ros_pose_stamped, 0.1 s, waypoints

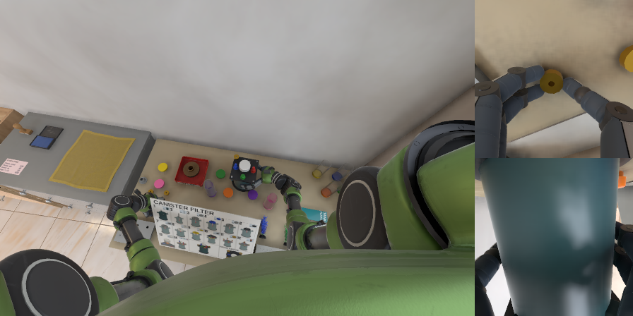R 443 -141 75, 33 92 -20, -94 34 0, 99, tips 0 -56 145, 12 61 146, -12 60 146. L 399 314 19, 0 0 -100, 50 -87 0, 18, tips 0 17 145, 12 -19 146, -12 -17 146. Base. Head -14 63. Camera 89 -13 985, 44 -11 -89, -25 -97 0
right_pose: {position: {x: 0.4430, y: -0.1407, z: 0.0749}, orientation: {x: -0.445, y: 0.634, z: 0.364, w: 0.517}}
right_gripper: {position: 0.0991}
right_thumb: {thumb_x: 0.0000, thumb_y: -0.0558, thumb_z: 0.1452}
right_index: {index_x: 0.0115, index_y: 0.0606, index_z: 0.1459}
right_middle: {middle_x: -0.0115, middle_y: 0.0602, middle_z: 0.1464}
left_pose: {position: {x: 0.3987, y: 0.3139, z: 0.0187}, orientation: {x: 0.966, y: 0.259, z: 0.001, w: 0.000}}
left_gripper: {position: 0.0184}
left_thumb: {thumb_x: 0.0000, thumb_y: 0.0173, thumb_z: 0.1451}
left_index: {index_x: 0.0115, index_y: -0.0189, index_z: 0.1464}
left_middle: {middle_x: -0.0115, middle_y: -0.0175, middle_z: 0.1463}
base: {forward: 0.0000, left: 0.0000, turn_left: 0.000}
head: {pan: -0.250, tilt: 1.097}

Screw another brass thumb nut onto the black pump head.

right_pose: {position: {x: 0.4425, y: -0.1424, z: 0.0650}, orientation: {x: -0.449, y: 0.642, z: 0.354, w: 0.511}}
right_gripper: {position: 0.0848}
right_thumb: {thumb_x: 0.0000, thumb_y: -0.0143, thumb_z: 0.1407}
right_index: {index_x: 0.0115, index_y: 0.0223, index_z: 0.1446}
right_middle: {middle_x: -0.0115, middle_y: 0.0212, middle_z: 0.1449}
left_pose: {position: {x: 0.3987, y: 0.3139, z: 0.0337}, orientation: {x: 0.967, y: 0.255, z: 0.000, w: 0.000}}
left_gripper: {position: 0.0018}
left_thumb: {thumb_x: 0.0000, thumb_y: -0.0001, thumb_z: 0.1372}
left_index: {index_x: 0.0115, index_y: -0.0022, index_z: 0.1403}
left_middle: {middle_x: -0.0115, middle_y: -0.0026, middle_z: 0.1411}
base: {forward: -0.0002, left: 0.0000, turn_left: 0.000}
head: {pan: -0.249, tilt: 1.097}
